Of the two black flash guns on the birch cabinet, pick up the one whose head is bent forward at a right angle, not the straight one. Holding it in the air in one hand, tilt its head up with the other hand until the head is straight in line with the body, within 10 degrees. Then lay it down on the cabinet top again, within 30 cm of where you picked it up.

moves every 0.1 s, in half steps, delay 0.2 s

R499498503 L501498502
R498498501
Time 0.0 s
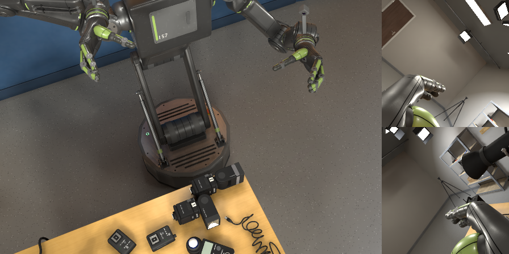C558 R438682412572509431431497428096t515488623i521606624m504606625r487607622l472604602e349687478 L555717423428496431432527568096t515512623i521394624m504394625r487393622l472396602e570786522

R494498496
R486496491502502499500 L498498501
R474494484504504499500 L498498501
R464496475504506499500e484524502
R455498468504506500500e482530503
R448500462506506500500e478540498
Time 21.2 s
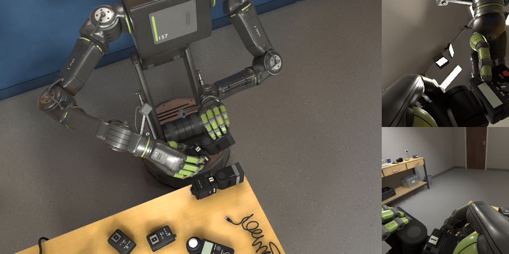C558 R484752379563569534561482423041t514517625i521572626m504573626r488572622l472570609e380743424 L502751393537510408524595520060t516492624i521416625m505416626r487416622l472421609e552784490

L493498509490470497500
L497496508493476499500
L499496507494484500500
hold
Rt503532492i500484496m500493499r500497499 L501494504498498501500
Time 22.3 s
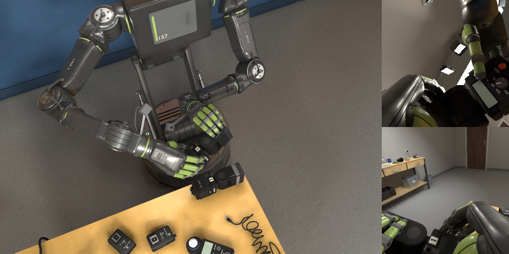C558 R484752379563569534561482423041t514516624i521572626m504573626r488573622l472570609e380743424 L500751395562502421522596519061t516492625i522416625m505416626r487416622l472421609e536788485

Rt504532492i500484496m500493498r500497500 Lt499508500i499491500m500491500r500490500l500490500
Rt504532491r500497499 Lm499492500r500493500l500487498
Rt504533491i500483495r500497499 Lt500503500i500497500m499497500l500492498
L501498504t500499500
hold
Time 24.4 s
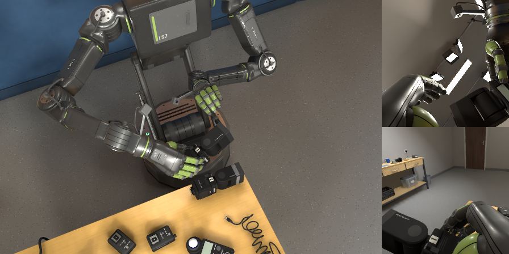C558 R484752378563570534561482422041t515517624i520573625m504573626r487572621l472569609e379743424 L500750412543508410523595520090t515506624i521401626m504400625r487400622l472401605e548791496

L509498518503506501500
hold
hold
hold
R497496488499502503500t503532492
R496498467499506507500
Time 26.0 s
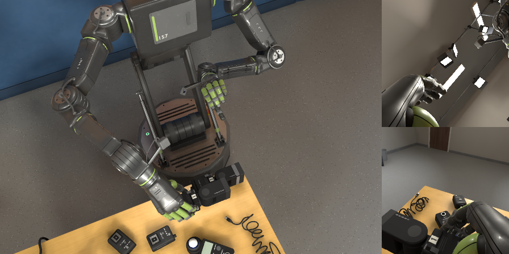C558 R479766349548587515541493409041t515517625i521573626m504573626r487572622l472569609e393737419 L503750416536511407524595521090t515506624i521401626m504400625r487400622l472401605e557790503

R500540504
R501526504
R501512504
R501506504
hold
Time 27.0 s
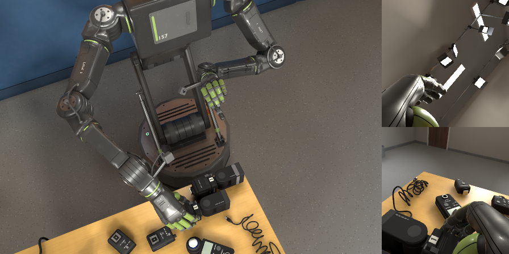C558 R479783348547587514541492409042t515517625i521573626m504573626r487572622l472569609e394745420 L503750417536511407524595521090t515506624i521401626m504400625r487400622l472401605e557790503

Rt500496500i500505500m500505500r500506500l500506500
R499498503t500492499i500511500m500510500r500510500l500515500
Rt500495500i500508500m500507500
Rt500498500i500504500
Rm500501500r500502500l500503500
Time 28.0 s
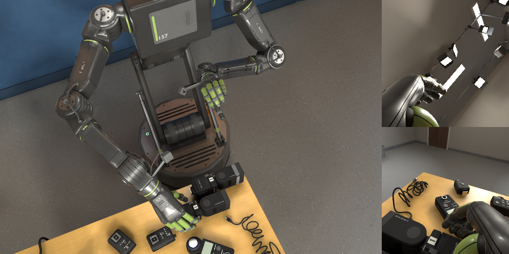C558 R478781348547587514541493409062t515508625i521585626m504585625r487585622l473587609e393744419 L503750417536511407524595521090t515506624i521401626m504400625r487400622l472401605e557790503

R487454501t500496500i500504500m500504500r500504500l500503499
R483448505
R477440511l500503499
R462432519
R451430528
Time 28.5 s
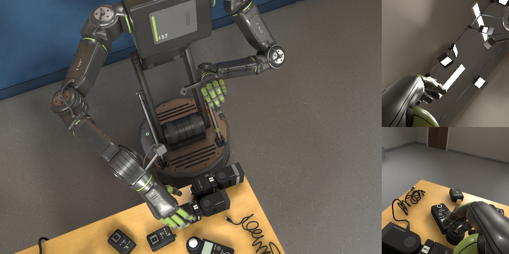C558 R475769348547587514541493409071t515504625i521590626m504590625r487591622l472592608e391739419 L503750417536511407524595521090t515506624i521401626m504400625r487400622l472401605e557790503

R448432531
R452440530
R464456523
R479470517
R491484510
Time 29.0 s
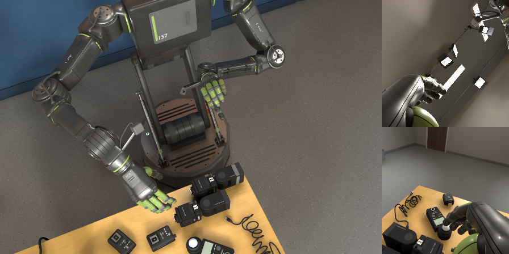C558 R462753354548587514540492409072t515504625i521590626m504590625r487591622l473593608e379733423 L503750417536511407524595520090t515506624i521401626m504400625r487400622l472401605e557790503

hold
hold
hold
hold
hold
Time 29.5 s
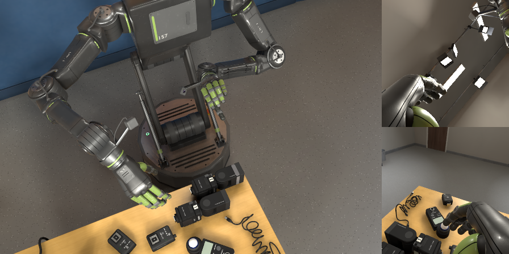C558 R460750356548587514541493409072t515504625i521590626m504590625r487591622l473593608e377732425 L503750417536511407524595521090t515506624i521401626m504400625r487400622l472401605e557790503

hold
hold
hold
hold
hold
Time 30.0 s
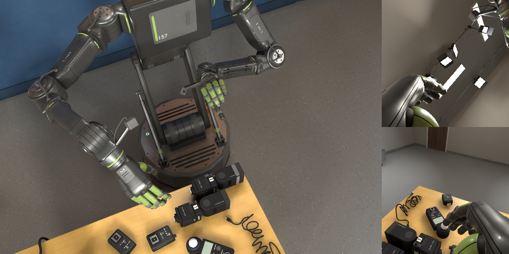C558 R460750356548587514541493409072t515504625i521590626m504590625r487591622l473593608e377732425 L503750417536511407524595521090t515506624i521401626m504400625r487400622l472401605e557790503

done
